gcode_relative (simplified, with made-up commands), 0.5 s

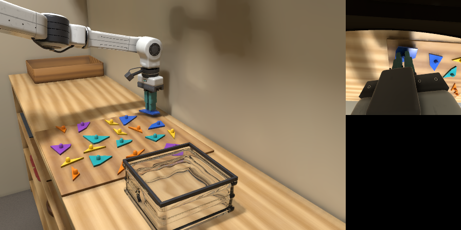R 928 215 44, 1 0 -100, 24 -97 0, 11. Base. Camera 422 -757 440, 49 79 -37, 85 -52 2

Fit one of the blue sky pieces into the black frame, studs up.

G91 G1 X-40.2 Y-69.9 Z52.0 A0.0 B0.1 C-28.5 S0.1
